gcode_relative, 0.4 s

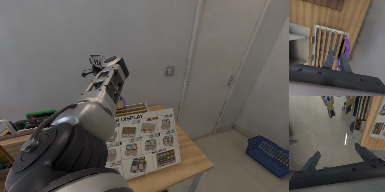R 327 -109 403, 0 0 -100, 0 100 0, 110. L 213 745 303, 1 3 -100, 31 95 3, 21. Base. Head 55 25. Camera 97 76 562, 52 74 -43, 82 -57 0

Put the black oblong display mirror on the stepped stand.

M100 (base) -87.5 1.6 -2.2
